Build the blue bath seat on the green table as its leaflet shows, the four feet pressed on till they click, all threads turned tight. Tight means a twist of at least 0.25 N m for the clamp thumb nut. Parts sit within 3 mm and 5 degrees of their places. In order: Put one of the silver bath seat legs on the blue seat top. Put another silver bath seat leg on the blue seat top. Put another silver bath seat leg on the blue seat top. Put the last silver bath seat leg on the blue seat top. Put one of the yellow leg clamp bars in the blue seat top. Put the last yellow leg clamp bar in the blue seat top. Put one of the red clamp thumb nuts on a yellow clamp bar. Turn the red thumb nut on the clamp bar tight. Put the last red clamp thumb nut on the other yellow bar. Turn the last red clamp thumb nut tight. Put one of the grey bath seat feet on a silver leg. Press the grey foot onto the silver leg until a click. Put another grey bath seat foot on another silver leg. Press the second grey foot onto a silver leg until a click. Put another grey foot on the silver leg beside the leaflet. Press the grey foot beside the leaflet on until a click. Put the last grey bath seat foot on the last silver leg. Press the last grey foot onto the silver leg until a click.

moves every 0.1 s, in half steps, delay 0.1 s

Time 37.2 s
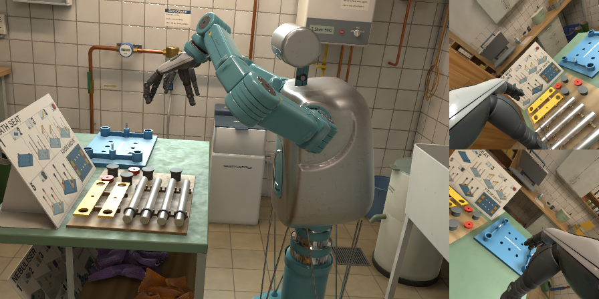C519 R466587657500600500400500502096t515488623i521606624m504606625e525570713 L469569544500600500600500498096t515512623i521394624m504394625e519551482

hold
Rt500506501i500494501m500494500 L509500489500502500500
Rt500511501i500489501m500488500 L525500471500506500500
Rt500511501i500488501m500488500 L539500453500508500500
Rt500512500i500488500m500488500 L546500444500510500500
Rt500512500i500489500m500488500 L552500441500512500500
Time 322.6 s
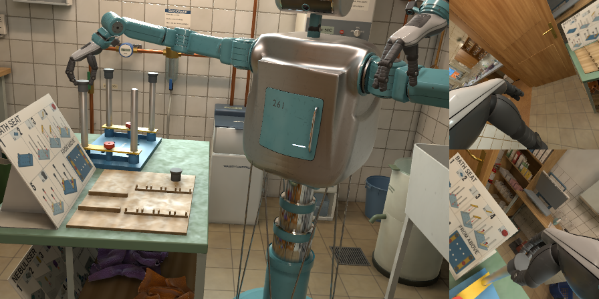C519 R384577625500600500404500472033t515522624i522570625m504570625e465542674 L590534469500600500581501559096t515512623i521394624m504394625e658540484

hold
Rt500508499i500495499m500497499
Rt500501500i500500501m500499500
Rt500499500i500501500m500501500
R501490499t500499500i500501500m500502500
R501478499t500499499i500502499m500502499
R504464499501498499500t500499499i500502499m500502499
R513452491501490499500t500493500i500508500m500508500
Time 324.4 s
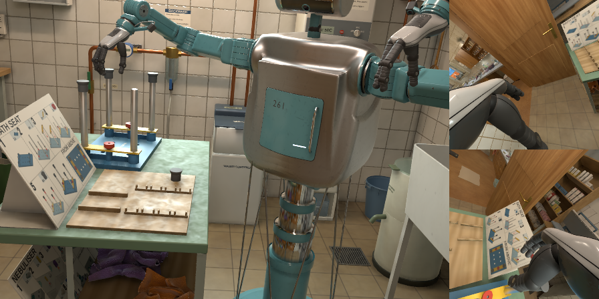C519 R418565609499600500434500425052t515513625i521580626m504580625e474544682 L590534469499600500581501559096t515512623i521394624m504394625e657540484

R596552480499464499500e539512527
R590560480499464499500e537510526
R586570481500462497500e532508520
R577574481500462497500e525508515
R570580482499462499500e521510514
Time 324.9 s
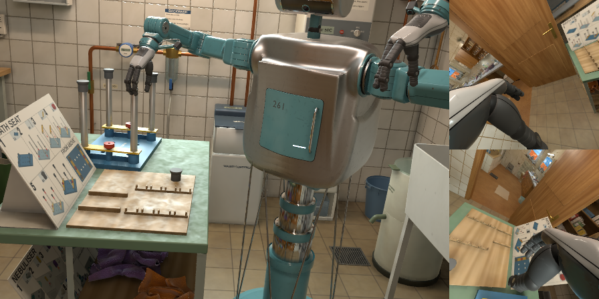C519 R441581604500600501462501407052t515513625i521580626m504580625e483547688 L590534469500600500581501559096t515512623i521394624m504394625e657540484

R566582483499462499500e512506508 Le504498502
R562586484499462499500e503504500
R557590483499462499500
R553590481500462500500
R550590484500462500500
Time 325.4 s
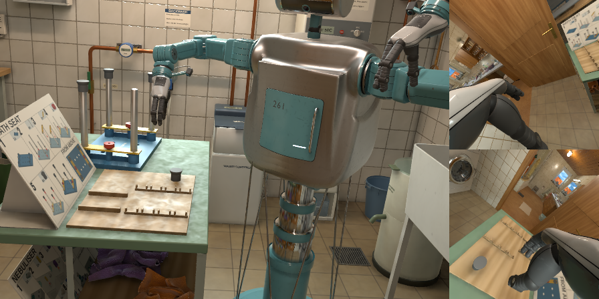C519 R458603599500600500496500400052t515513625i521580626m504580625e483547688 L590534469500600500581501559096t515512623i521394624m504394625e657540484

R546592485500464500500
R542586486500466500500
R534578487500470500500
R529564490500476500500
R520548492500482500500
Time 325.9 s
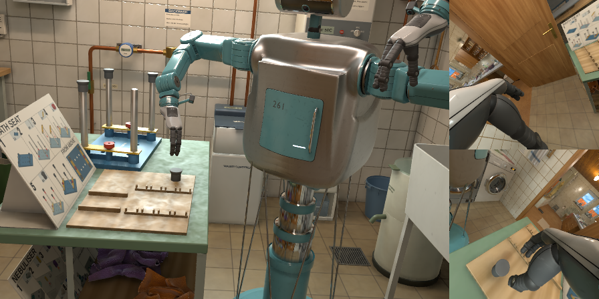C519 R469627594500600500528500404052t515513625i521580626m504580625e471547679 L590534469500600500581501559096t515512623i521394624m504394625e657540484

R512526495500488500500
hold
hold
hold
R500500500
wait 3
R497512503499500499500
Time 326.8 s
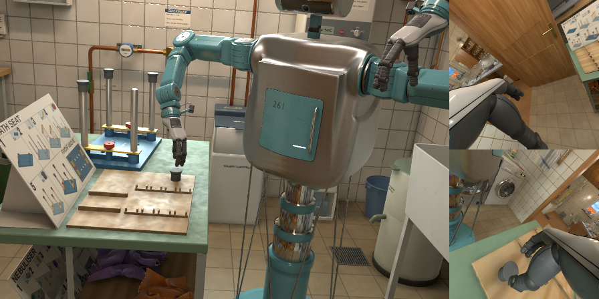C519 R471631594500600500533500406052t515513625i521580626m504580625e469547677 L590534469500600500581501559096t515512623i521394624m504394625e657540484

R494522505
R494530505
R497532503
R501530501
R501524501e484498482
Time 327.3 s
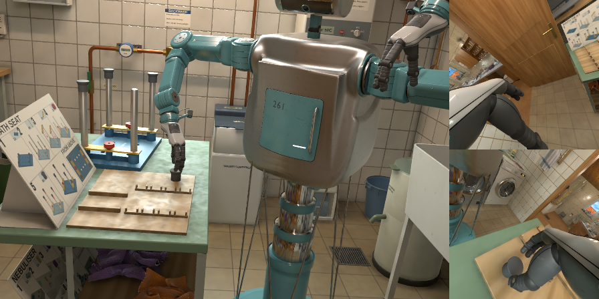C519 R470637595501600500534500406052t515513625i521580626m504580625e466548674 L590534469500600500581501559096t515512623i521394624m504394625e657540484

R500514500
hold
hold
hold
Rt500503500i500497500m500497500
Rt500505500i500495500m500495500
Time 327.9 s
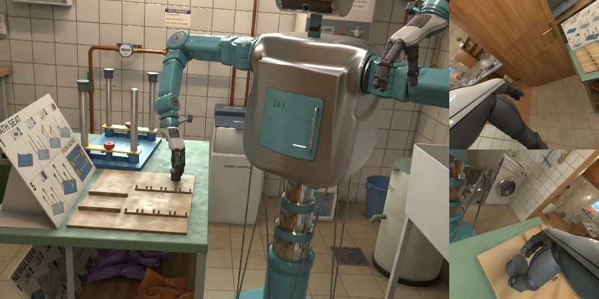C519 R470640595500600500533500406049t515514625i521579626m504579625e464547672 L590534469500600500581501559096t515512623i521394624m504394625e658539485

Rt500505500i500495500m500495500
Rt500505500i500495500m500495500
Rt500504500i500494500m500495500
Rt500504500i500494500m500495500
Rt500504500i500494500m500495500
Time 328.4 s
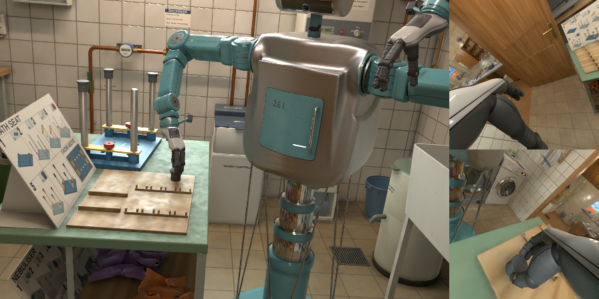C519 R470639595500600500533500406037t515519625i521572626m504572625e464547672 L590534469500600500581501559096t515512623i521394624m504394625e658539485

Rt500500499i500500499m500495500
Rt500505499i500497499m500499499
Rt501510498i500495499m500499499
R500498500t501512498i500494499
R500482500t501508499
R499462501
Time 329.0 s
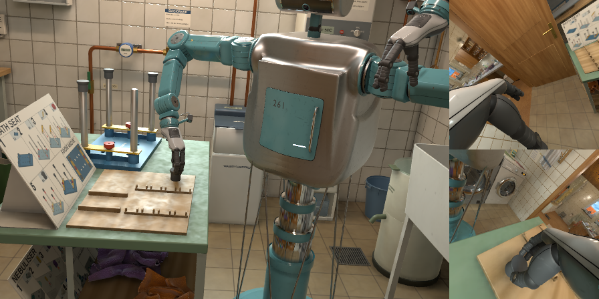C519 R470638595500600500533500406035t515521624i521570625m504571625e465547673 L590534469500600500581501559096t515512623i521394624m504394625e658540485

R496442504t500508499m500497499
R493428510
R484416518t500509499
R473408527t501510498i500493499
R465406533501498499500t501511498m500497499
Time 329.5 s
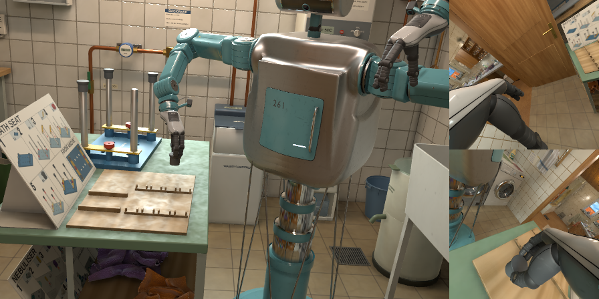C519 R467621598500600500533500406035t515520624i521570625m504570625e476544683 L590534469499600500581501559096t515512623i521394624m504394625e658539485

R460408534e539504527
R458408531500498500500i499492498
R456408529
R454408526
R451408523
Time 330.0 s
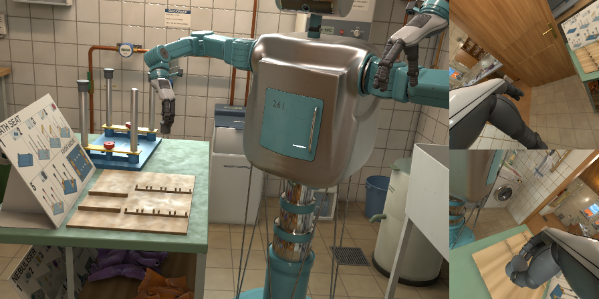C519 R457596606500600500535500406035t515521624i521570625m504570625e483544688 L590534469499600500581501559096t515512623i521394624m504394625e658540484

R450408522501498499500
R448410521
R444412522e467504479
R439418526 Le499500499
R436436534
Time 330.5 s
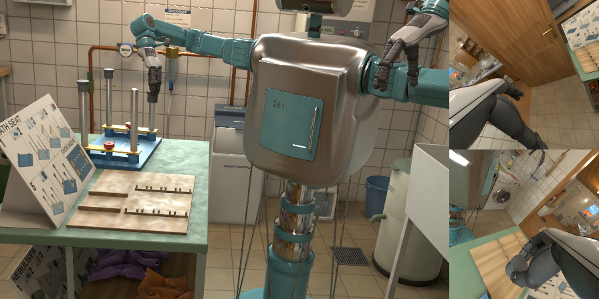C519 R444572612501600500535499406035t515521624i521570625m504570625e476544683 L590534469500600500581501559096t515512623i521394624m504394625e658539485

R436460537
R443482533
R455500531
R474506519
R490506507
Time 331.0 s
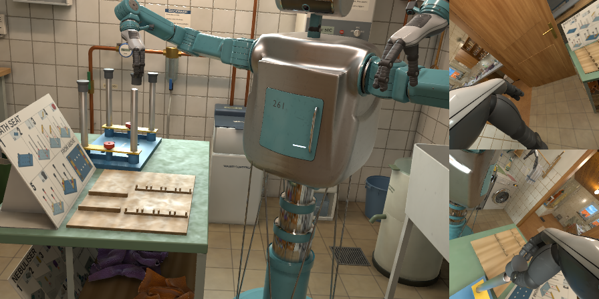C519 R430566622501600500535499406035t515521624i521570625m504570625e471543679 L590534469499600500581501559096t515512623i521394624m504394625e657540484

hold
R499500501
hold
hold
hold
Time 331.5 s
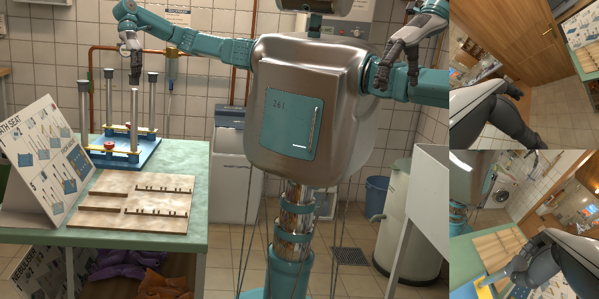C519 R429566622501600500535500406035t515521624i521570625m504570625e471543679 L590534469500600500581501559096t515512623i521394624m504394625e657540484

R500508497500498497500
R499514499499500493500
R497520500
R499522501500500497500
R501522501
R501520499
